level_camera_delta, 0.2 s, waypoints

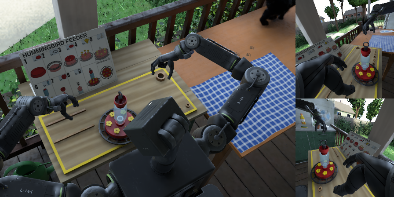R 143 1003 860, -16 87 -47, -95 0 32, 59, tips 12 3 104, 20 75 105, 6 76 105, -8 33 55, -17 33 50. L -208 1003 649, 49 87 -8, -15 0 -99, 50, tips 13 -8 104, 20 -71 105, 5 -71 105, -8 -34 55, -18 -33 50. Base. Camera 1281, 7 81 59, 100 -8 0

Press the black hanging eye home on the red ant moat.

done
